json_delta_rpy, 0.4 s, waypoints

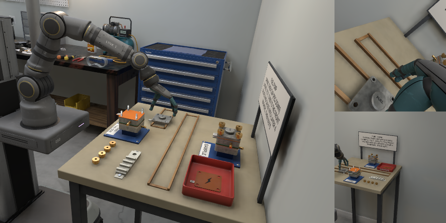R 558 117 47, 0 0 -100, 100 1 0, 81, tips 13 -10 103, 18 88 105, 3 89 105. Base. Camera 788 -735 420, -22 89 -39, 96 28 9

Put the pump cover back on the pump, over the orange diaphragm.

{"arm": {"position": {"x": 0.2, "y": 0.2, "z": -28.4}, "thumb": {"thumb_x": 0.0, "thumb_y": 1.9, "thumb_z": 1.0}, "index": {"index_x": 0.0, "index_y": -0.9, "index_z": 1.0}, "middle": {"middle_x": 0.0, "middle_y": -2.9, "middle_z": 0.0}}, "base": {"forward": -0.1, "left": 0.0, "turn_left": 0.0}}
